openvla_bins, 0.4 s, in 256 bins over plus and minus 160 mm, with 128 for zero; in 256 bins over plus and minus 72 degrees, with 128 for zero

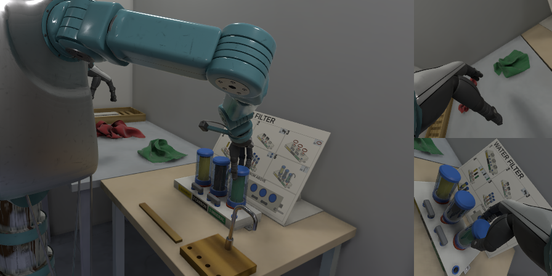R 93 98 931, -7 96 28, 48 -22 85, 47, tips 13 14 124, 23 75 125, 5 77 126. L -411 -148 1251, -7 96 28, -55 19 -81, 96, tips 15 12 123, 21 -106 124, 4 -106 125. Base. Camera 480, 7 -96 -28

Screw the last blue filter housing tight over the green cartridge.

128 128 128 128 126 128 86 125 119 131 128 134 129 128 130 128 128 128 128 128 128 128 255 128 128 128 128 128 128 128 128 128 128 128 128
